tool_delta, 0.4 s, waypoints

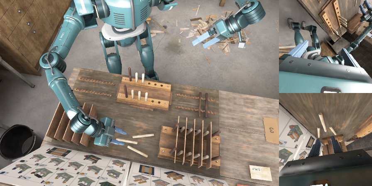R -78 781 162, 69 72 -12, 17 0 99, 36. L 269 592 530, -68 73 -4, -65 -63 -43, 110. Base. Camera 874, 0 90 44, 100 0 0

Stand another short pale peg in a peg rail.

R518498520500499502500 L500500500 B500500500
